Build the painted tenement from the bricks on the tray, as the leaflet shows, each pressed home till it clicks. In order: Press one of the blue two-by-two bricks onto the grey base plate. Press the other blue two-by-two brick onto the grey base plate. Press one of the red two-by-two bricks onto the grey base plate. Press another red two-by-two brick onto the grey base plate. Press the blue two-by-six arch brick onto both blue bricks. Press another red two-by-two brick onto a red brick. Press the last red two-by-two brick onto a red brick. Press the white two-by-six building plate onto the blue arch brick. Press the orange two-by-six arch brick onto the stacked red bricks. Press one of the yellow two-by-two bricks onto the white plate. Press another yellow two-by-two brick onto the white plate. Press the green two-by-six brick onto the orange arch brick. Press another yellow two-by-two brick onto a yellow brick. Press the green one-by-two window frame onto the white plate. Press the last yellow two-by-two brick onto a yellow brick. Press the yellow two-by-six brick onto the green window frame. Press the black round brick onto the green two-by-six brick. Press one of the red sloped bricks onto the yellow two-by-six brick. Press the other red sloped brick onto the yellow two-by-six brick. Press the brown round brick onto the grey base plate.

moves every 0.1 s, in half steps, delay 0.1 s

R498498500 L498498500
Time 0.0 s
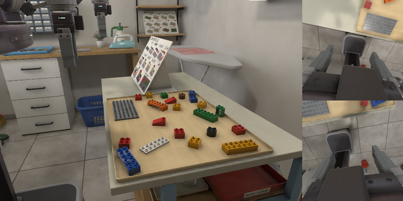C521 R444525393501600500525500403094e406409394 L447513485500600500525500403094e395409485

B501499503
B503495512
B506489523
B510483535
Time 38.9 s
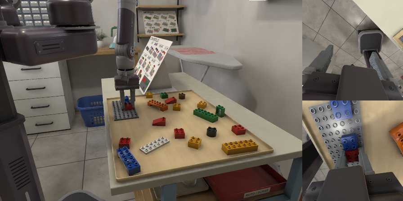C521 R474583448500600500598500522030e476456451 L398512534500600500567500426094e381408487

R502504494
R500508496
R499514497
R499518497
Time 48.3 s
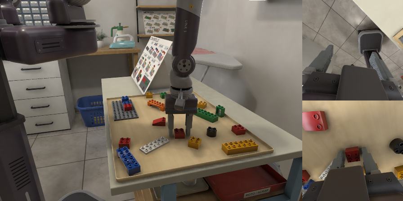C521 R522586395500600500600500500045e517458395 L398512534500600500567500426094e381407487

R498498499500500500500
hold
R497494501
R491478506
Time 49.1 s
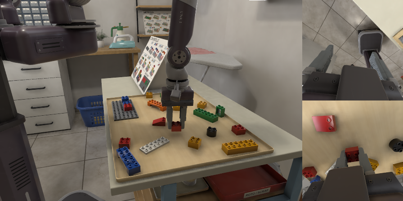C521 R517579398500600500600500502030e515452399 L399512534500600500567500426094e381407487

R419488565502490501500
R419492565502490501500
R419494565502488501500
R418496566502488501500
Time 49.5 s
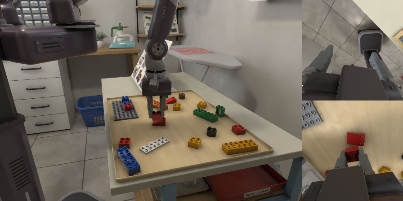C521 R499576414500600499600500510030e508450420 L398512534500600500567500426094e381407487

R421498566502490501500
R424506561502490501500
R431514553502490501500
R449522539502490501500
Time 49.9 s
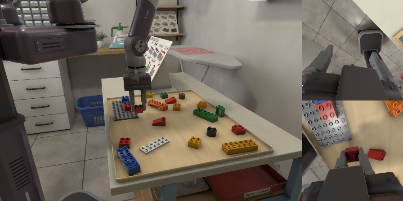C521 R485576426501600499599500516030e499452437 L398512534500600500567500426094e381407487

R471528524503492502500
R486520510
hold
hold
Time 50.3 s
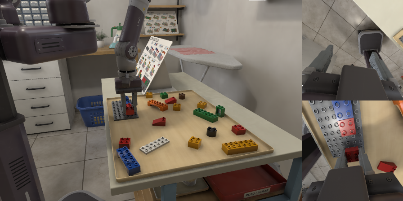C521 R478581432500600500598500522030e491457447 L398512534500600500567500426094e381407487

hold
R500506500
R501514498
R500510496
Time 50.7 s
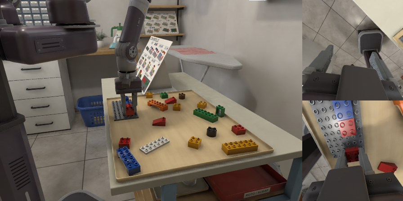C521 R478582432500600500598500522030e492458447 L398512534500600500567500426094e381407487

R500502496
R501500498
R502500501
R501500503
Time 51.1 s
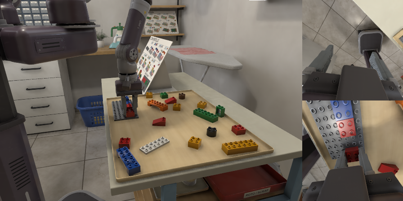C521 R478583432500600500598500522030e492459447 L398512534500600500567500426094e381407487

R496500502
R493500500
R493500496
R500500493
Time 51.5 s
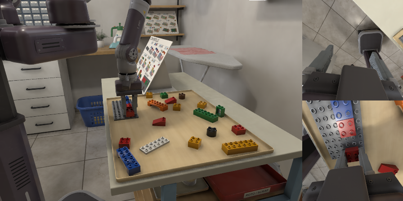C521 R477583433500600500598500522030e491459447 L398512534500600500567500426094e381407487

R503502492
R502506497
R500512500
R499514502
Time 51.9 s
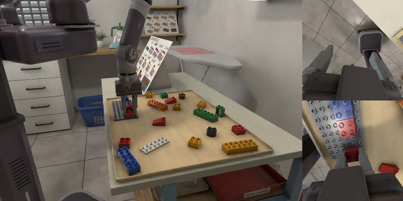C521 R478584432500600500598500522030e492460447 L398512534500600500567500426094e381407487

R499512502
R500506500
R500500500500500500510
R500498500500500500508
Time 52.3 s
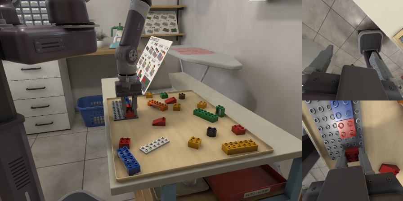C521 R478584432500600500598500522030e492460447 L398512534500600500567500426094e381407487

hold
hold
hold
hold
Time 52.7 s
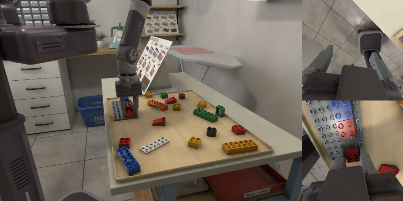C521 R478584432500600500598500522038e492460447 L398512534500600500567500426094e381407487

R500498500
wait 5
R501500498
hold
hold
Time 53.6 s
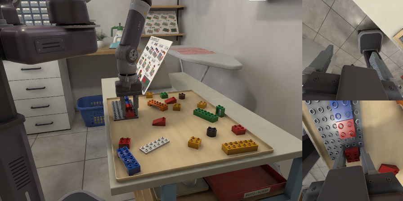C521 R478584432500600500598500522038e492460447 L398512534500600500567500426094e381407487

hold
R499480497500506500500
R500464496500514500500
R504462490500524500500
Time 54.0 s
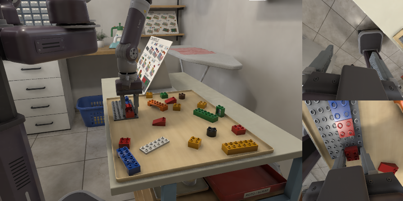C521 R478580432500600500599500517038e492456446 L398512534500600500567500426094e381407487

R505468484500534500500
R512474477500538500500
R515480472500538500500
R518486468500538500500
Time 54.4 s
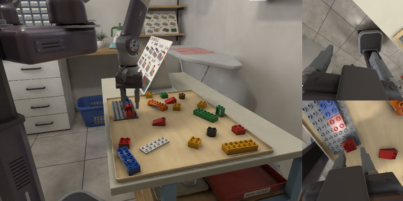C521 R481575428500600500600500491038e496450440 L398512534500600500567500426094e381407487

R518492464500538500500
R520494465500538500500
R520496465498538499500
R520498465498538499500
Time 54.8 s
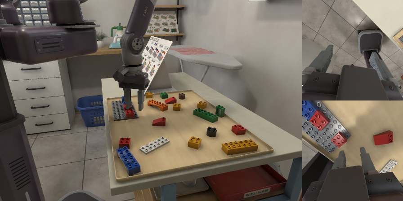C521 R485573420500600501593501464038e502449429 L398512534500600500567500426094e381407487

R520500465500538500500
R520500465500538500500
R518500464498538499500
R518500464498538499500
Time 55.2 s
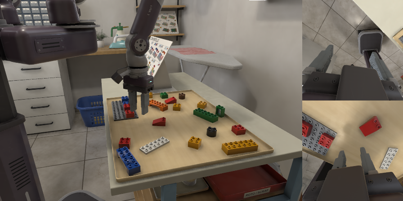C521 R489574414500600501581501441038e506449420 L398512534500600500567500426094e381407487

R515500465498538499500
R510500461500538500500
R506502461500538500500
R502502459498538499500
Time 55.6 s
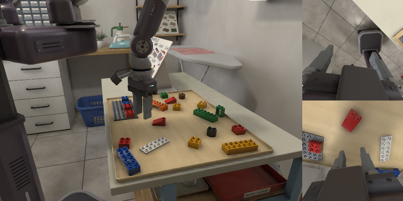C521 R492574406500600501562501421038e509449409 L398512534500600500567500426094e381407487

R500500460498538499500
R497500460500538500500
R495500459500538500500
R492500460498538499500
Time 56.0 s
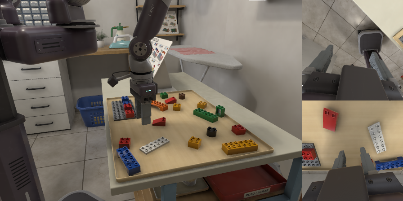C521 R492574396500600501534501406038e510450394 L398512534500600500567500426094e381407487

R492500460498538499500
R491500461500538500500
R490500460500538500500
R488502462499538502500
